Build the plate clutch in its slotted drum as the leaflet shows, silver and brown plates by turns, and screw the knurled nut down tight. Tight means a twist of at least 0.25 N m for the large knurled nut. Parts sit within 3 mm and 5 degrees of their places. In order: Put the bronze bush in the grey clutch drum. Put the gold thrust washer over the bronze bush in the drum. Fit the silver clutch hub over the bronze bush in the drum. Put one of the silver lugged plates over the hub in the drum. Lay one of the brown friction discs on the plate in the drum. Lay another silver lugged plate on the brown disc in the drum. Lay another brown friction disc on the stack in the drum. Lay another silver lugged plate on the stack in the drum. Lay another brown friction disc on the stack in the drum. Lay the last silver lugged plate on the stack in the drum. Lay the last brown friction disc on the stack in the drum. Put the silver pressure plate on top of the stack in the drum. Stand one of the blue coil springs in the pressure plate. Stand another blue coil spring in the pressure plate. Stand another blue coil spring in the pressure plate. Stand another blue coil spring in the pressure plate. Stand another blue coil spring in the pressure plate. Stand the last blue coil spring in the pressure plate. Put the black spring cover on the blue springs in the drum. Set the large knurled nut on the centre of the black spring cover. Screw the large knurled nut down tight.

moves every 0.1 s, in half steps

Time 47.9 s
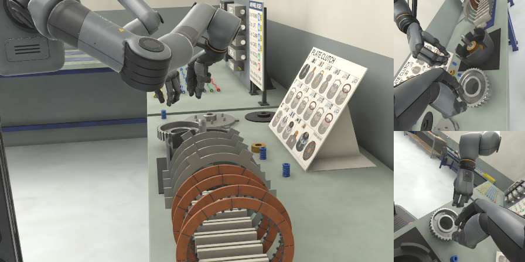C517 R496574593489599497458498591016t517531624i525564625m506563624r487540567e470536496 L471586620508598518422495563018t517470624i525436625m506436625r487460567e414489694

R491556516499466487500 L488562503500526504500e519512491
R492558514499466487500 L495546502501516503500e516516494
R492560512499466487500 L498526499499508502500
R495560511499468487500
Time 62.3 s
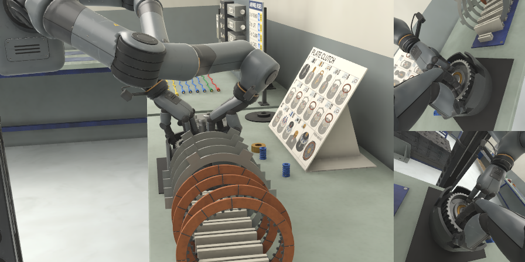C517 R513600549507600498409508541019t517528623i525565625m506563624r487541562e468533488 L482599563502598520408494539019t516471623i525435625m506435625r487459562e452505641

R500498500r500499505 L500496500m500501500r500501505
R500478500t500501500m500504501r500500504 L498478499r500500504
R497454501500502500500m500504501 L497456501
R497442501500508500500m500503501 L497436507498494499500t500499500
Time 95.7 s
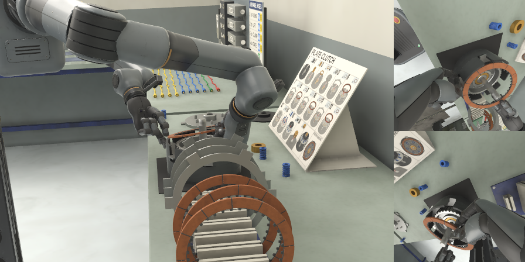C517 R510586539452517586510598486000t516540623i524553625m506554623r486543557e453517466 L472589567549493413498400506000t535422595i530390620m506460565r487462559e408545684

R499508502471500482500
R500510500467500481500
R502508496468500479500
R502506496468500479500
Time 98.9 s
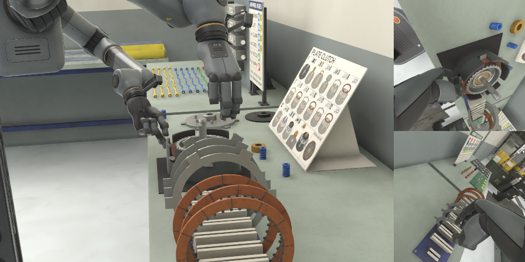C517 R511559491498599515518515403019t516529623i525565625m506565625r487540567e434478461 L472589567549493413498400507000t535422595i530388620m506460565r487462559e408545684

R455508440474516499500 Li500505502
R464522458480512500500
R481518478
Li500504502
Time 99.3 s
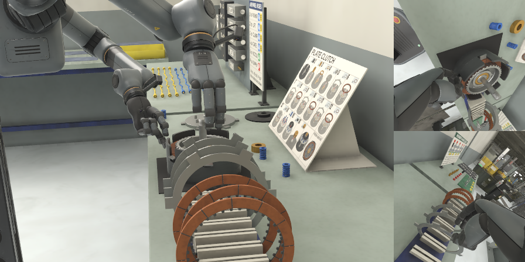C517 R503562480500600501509501400019t516529623i525565625m506565625r487540567e431474462 L472589567549493413498400507000t535422595i530389620m506460565r487462559e408545684

R498500499
Li500504501
Li500503501
Li500503501
Li500503501
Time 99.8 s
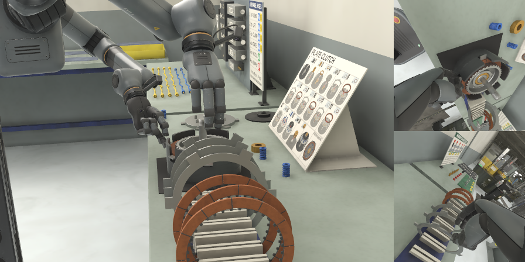C517 R503562480500600501509501400019t516529623i525565625m506565625r487540567e431474462 L472589567549493413498400507000t535422595i530390621m506460565r487462559e408545684

hold
hold
R502518501496502498500
R502534501
R503536499496502498500
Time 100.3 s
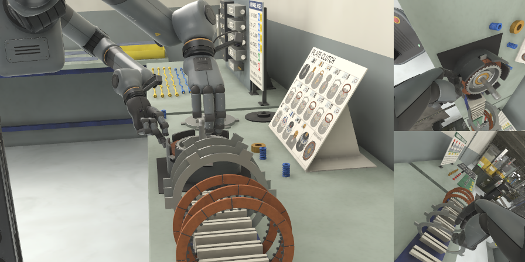C517 R503565480500600499509499400019t516529623i525565625m506565625r487540567e433477461 L472589567549493413498400507000t535422595i529390621m506460565r487462559e408545684

R503528499
R500524500
R497520501
R497514501
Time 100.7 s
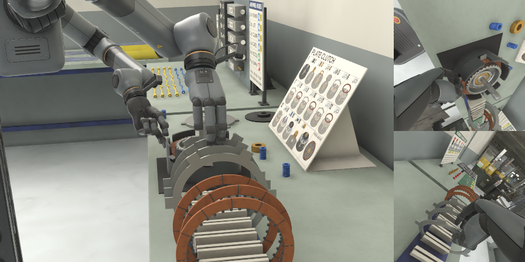C517 R504571480501600498508498400019t516529623i525565625m506565625r487540567e435481461 L472589567549493413498400506000t535422595i529391621m506460565r487462559e408545684

Li500502500
R500500500
hold
Li500503501
Li500504501
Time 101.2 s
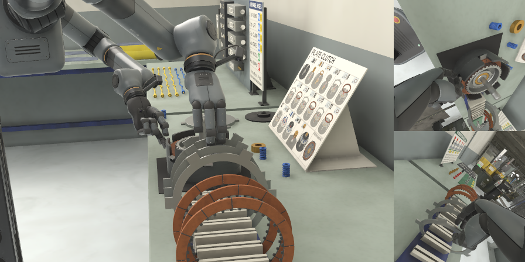C517 R504572480501600498508498400019t516529623i525565625m506565625r487540567e435481461 L472589567549493413498400507000t535422595i530390620m506460565r487462559e408545684

Li500504502
R500500500 Li500504502
hold
Li500503501
Li500502501
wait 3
R500502500
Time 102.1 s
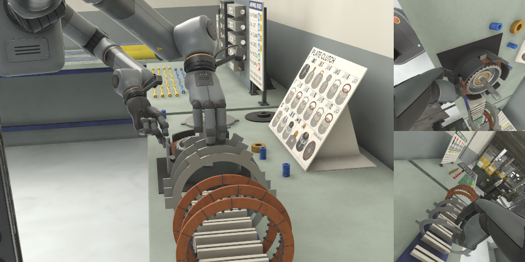C517 R504572480501600498508498400019t516529623i525565625m506565625r487540567e435482461 L472589567549493413498400507000t535422595i530390621m506460565r487462559e408545684

hold
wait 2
Rt500504500i500495500m500494500
hold
Rt500504500i500495500m500494500
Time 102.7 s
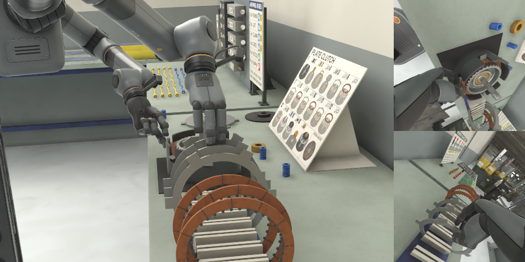C517 R504572480501600498508498400013t517532623i525562625m506560625r487540567e435482461 L472589567549493413498400507000t535422595i530390621m506460565r487462559e408545684

Rt500504500i500495500m500494499
Ri500495500m500494500
Rt500504500i499495500m500495500
Rt500504500i499494500m500496500
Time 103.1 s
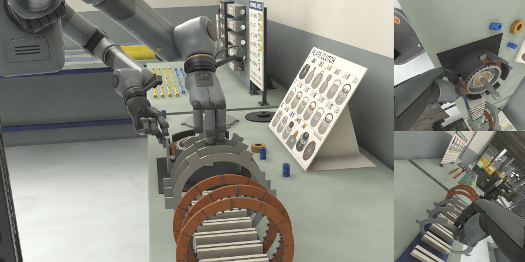C517 R504572480501600498508498400004t517535623i524557625m506554625r487540567e435482461 L472589567549493413498400507000t535422595i530390621m506460565r487462559e408545684

Rt501500500i500498500m500499499
Rt502514495i499493497m500492496r500500499
Rt504529486i499487493m500485491r500500497 Li500504500
Rt506538479i499482490m500481488
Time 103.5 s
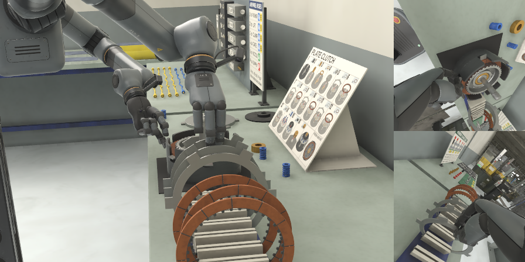C517 R504572480501600498508498400000t517538623i524552624m506552624r487540565e435482461 L472589567549493413498400506000t535422595i529390621m506460565r487462559e408545684

Rr500500497
Ri499482491m500480488r500500497 Li500502501
Rr500500497 Li500501501
Rr500500497 Li500502501
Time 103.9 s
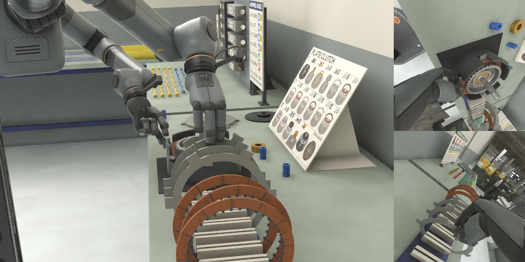C517 R504572480501600498508498400000t516539622i524552624m506552624r487540561e436482460 L472589567549493413498400507000t535422595i530389620m506460565r487462559e408545684

Li500503502
Rr500501497 Li500505502
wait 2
R499496502r500501499 Li500503501
hold
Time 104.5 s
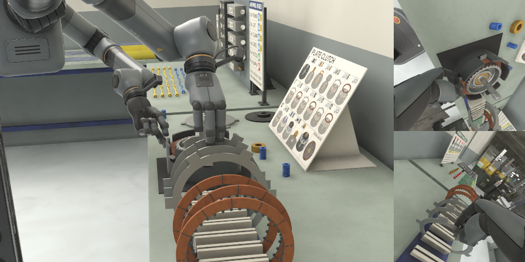C517 R504572480501600498508498400000t516539622i524552624m506552624r487542557e436482461 L472589567549493413498400506000t535422595i529391621m506460565r487462559e408545684

hold
Li500502501
hold
R500494500
R498476499
R499454502
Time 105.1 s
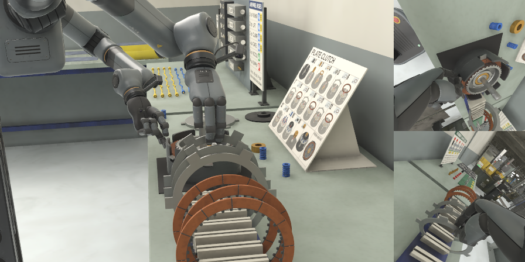C517 R504570480501600498508498400000t516539622i524552624m506552625r487542557e435480461 L472589567549493413498400506000t535422595i530390621m506460565r487462559e408545684

R502430505
R511418509502498501500
R538430528508492501500
R566452549512488503500
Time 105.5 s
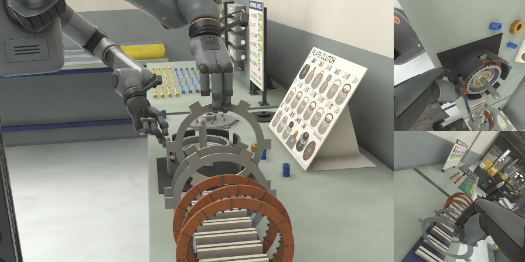C517 R509554485501600502512502401000t517539622i524553624m506551624r487542557e432476462 L472589567549493413497400507000t535422595i530390621m506460565r487462559e408545684

R580468560514486504500
R585476565516484503500e566570504
R581480567519482502500e568564515
R577480572519482502500e571556528
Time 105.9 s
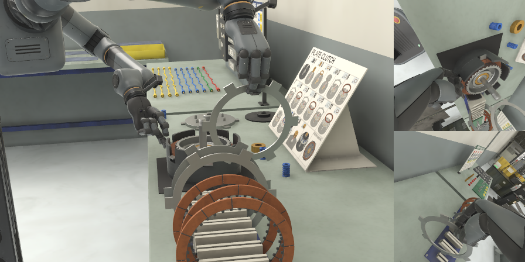C517 R527549499496599514524515404000t517539622i524553624m506551624r487542557e446491463 L472589567549493413498400506000t535422595i530390621m506460565r487462559e408544684

R572482574522484505500
R571484576525484507500
R568488577527484508500
R560490580531484510500
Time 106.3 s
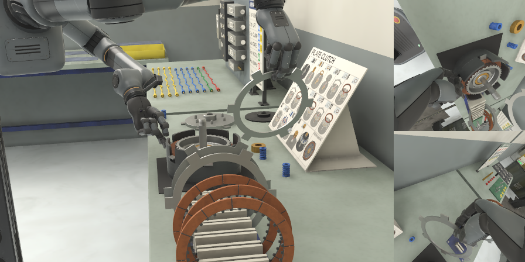C517 R542546516487594532534534412000t517539622i524553624m506551624r487542557e462501472 L472589567549493413498400507000t535422595i530390621m506460565r487462559e408544684

R549494581533486510500
R536496580532488512500
R524500579532490512500 Li500502501
R512504576533490515500
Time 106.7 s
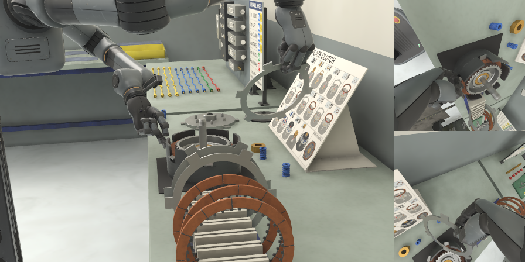C517 R549546535474582551536557427000t517539623i524553624m506551624r487542557e472507484 L472589567549493413498400507000t535422595i530389621m506460565r487462559e408544684

R495506570533492515500
R479508565532492517500 Li500503501
R459510552532492517500
R444512536534494517500
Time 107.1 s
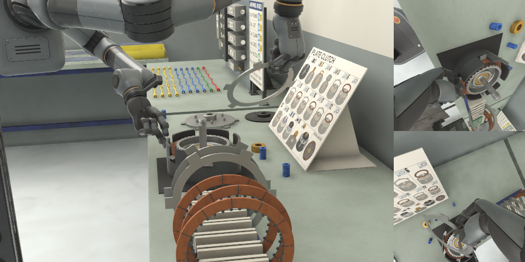C517 R543548549461564567532577445000t517539623i524553624m506551624r487542557e474511488 L472589567549493413498400507000t535422595i530390621m506460565r487462559e408544684

R434512514533494519500e472514461 Li500503501
R430510495530494520500
R429510483530494520500
R429512477532496521500
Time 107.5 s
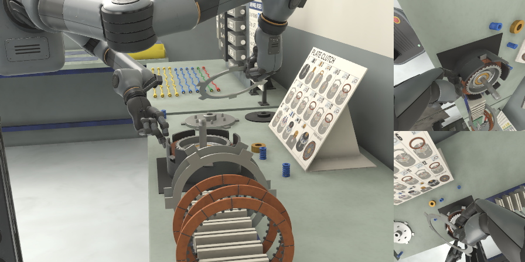C517 R528549548451541577522591466000t517538623i524553624m506551624r487542557e466514478 L472589567549493413498400507000t535422595i530390621m506460565r487462559e408544684

R429516472532496521500
R429522468532494521500
R432534465531494523500
R440548467530496522500
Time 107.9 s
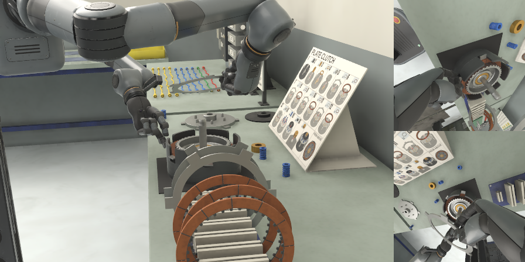C517 R513555542444514582508599488000t517538623i524553624m506550624r487542557e455517468 L472589567549493413498400507000t535422595i530390621m506460565r487462559e408544684

R462560478519496515500
R484564491512498508500
R496560498505498504500
R497552501t504537479r500501499
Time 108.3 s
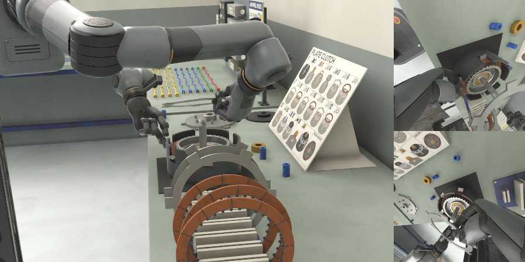C517 R510566540443505582503600496000t517538623i524553624m506550624r487542557e452523468 L472589567549493413498400506000t535422595i530390621m506460565r487462559e408544684

R497530501
hold
hold
hold
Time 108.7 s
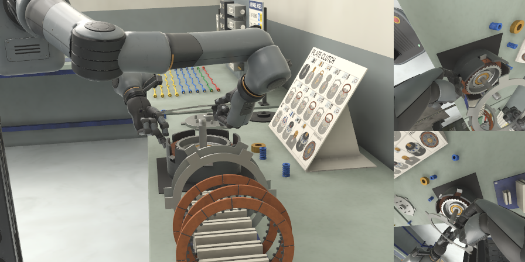C517 R510570540442505581503600496000t517538623i524553624m506550624r486543556e453525469 L472589567549493413498400507000t535422595i530390621m506460565r487462559e408544684

hold
hold
R498498499502500501500
Li500503500
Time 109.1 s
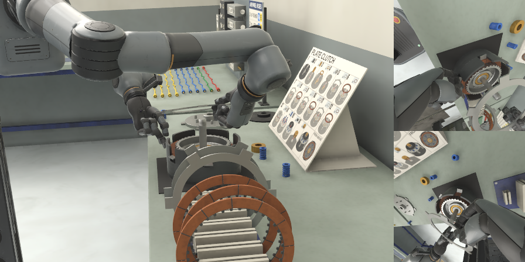C517 R510570540442505582503600496000t517538623i524553624m506550624r486543556e453525469 L472589567549493413498400507000t535422595i530390621m506460565r487462559e408544684

hold
hold
R501520503503500493500 Li500503501
R502540505505500485500
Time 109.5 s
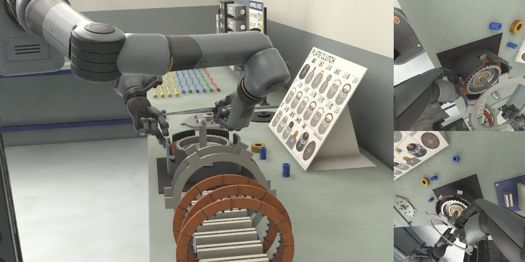C517 R510574540442506581507600497000t517538623i524553624m506550624r486543556e452526469 L472589567549493413498400507000t535422595i530390620m506460565r487462559e408544684

R499546506504498482500
R499542506503498484500
R498534504502500490500 Li500503502
R499524502
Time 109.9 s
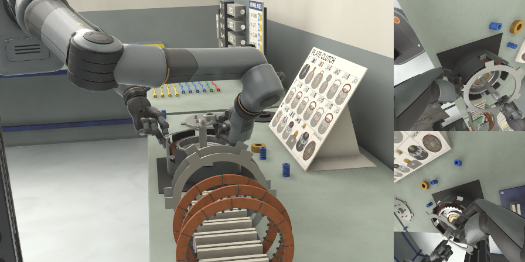C517 R510582541442511581517599499000t517538623i524553624m506550624r486543556e451530469 L472589567549493413498400507000t535422595i530390620m506460565r487462559e408544684

R500518500498500499500 Li500504502
R500516500495500498500
R500512500487500490500
R501510498479500484500e497474488 Li500503501
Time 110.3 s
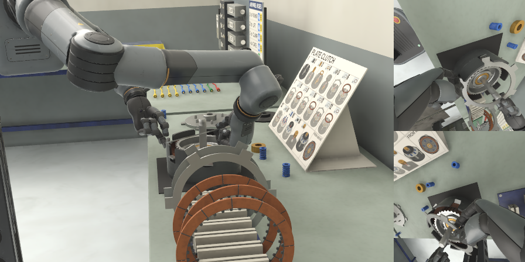C517 R510586541443517580520598493000t517538623i524553624m506550624r486543556e451530469 L472589567549493413498400507000t535422595i529391621m506460565r487462559e408544684

R501508494473500481500
R503510493472500479500
R502508495470500478500 Li500503501
R502506496469502477500
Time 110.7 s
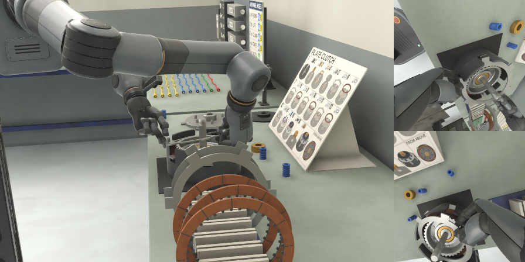C517 R511589540448545573536588471000t516539622i524553624m506551624r486543556e450524466 L472589567549493413498400507000t535422595i529391621m506460565r487462559e408544684

R501504498469500477500
R501502498470500478500 Li500502501
R501502498470500478500
R501504498470500478500
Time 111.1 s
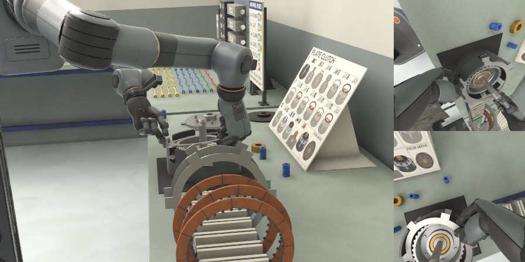C517 R511591540456566561548575454000t516541622i524554625m506552625r486543556e450520465 L472589567549493413498400507000t535422595i530390621m506460565r487462559e408544684

R501502498473500481500t505534481i498479489m500480486 Li500503500
R501502498480500486500 Li500502500
R502502496489500491500 Li500503500
Li500503501
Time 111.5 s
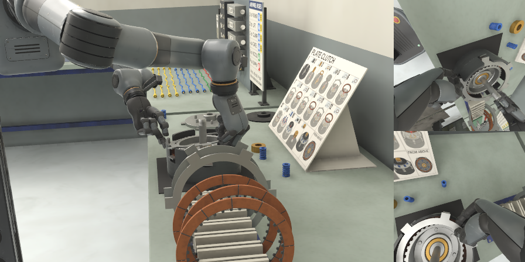C517 R511591540464578551556562445000t516541621i524556625m506553626r486543556e450519465 L472589567549493413497400507000t535422595i530390620m506460565r487462559e408544684

R502502495t505532482i498476488m500478485 Li500504502
Li500503502
R502504495t504525488i498482492m500483489 Li500504502
R503504493t501509497i499494498m500494497
R505504489t500499500i500501500m500501500
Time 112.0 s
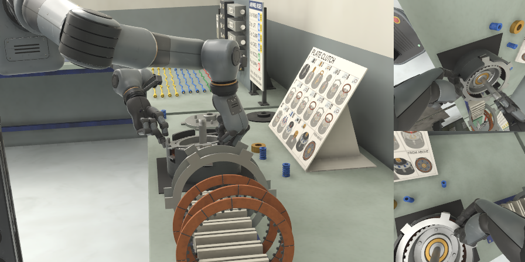C517 R511591540464578551556562445000t516540622i524556625m506553626r486543556e450519465 L472589567549493413498400507000t535422595i530390621m506460565r487462559e408544684

R508502486i500501500m500501500
R509500484497500501500t500500499i500502499m500502499
R513496477t500500499m500503499
R517490472t500495500i501506500m500507499r500499502
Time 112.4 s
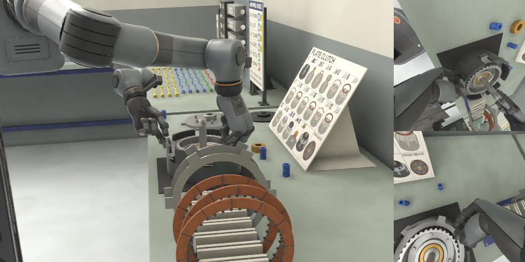C517 R514591536464579550556561444002t516538622i525558625m506555625r486543556e450518465 L472589567549493413498400506000t535422595i530390621m506460565r487462559e408544684

R520474470t500491501i501507500m500511499r500499505 Li500504501
R523456469t500493502m500508500r500499505
R524440456t500495501r500499505
R525430445498500499500m500501500r500499505
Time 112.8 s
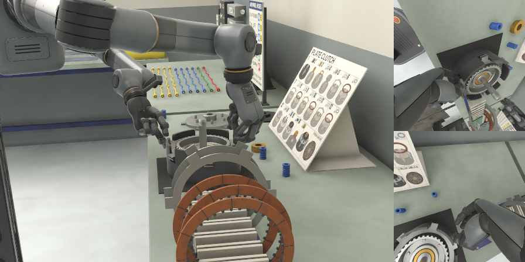C517 R519580527464579550556561444019t516530623i525565625m506565625r487541563e449512463 L472589567549493413498400507000t535422595i530390620m506460565r487462559e408544684

R519430434490502498500r500499504
R512434424481504498500r500499503
R505442417473504497500
R500450412469504495500 Li500505502
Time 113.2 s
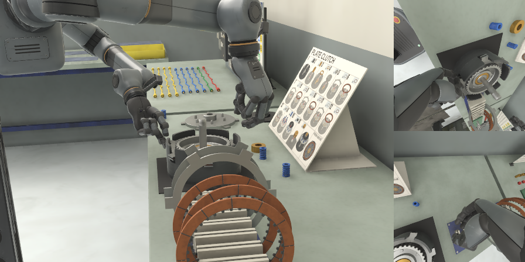C517 R522567509468587538556550433020t516529623i525565625m506565625r487540566e445500461 L472589567549493413498400507000t535422595i530390620m506460565r487462559e408544684

R493460409468506494500
R487466407468508492500
R484472405472512489500
R480478403472514489500
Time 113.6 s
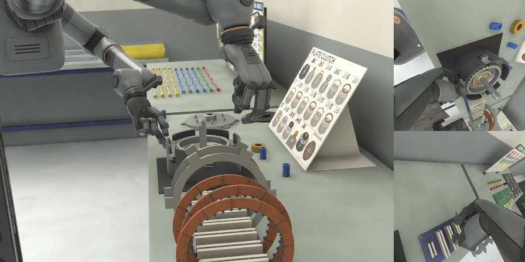C517 R520561491475594522553532422020t516529623i525565625m506565625r487540566e438484461 L472589567549493413498400507000t535422595i530390621m506460565r487462559e408544684

R478484402474518488500
R479490401477522487500t501500501e469432521
R477494400482524487500e471446520
R475498401484526486500e476454520
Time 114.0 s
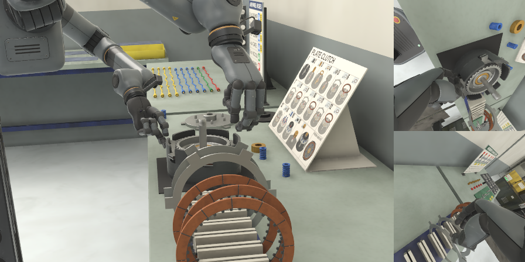C517 R515559466487599508540512409020t517529624i525565625m506565625r487540566e431469465 L472589567549493413498400507000t535422595i530390621m506460565r487462559e408544684

R471502399486530487500e482462520
R468506400490530489500
R469508403492530490500
R469512407493528490500
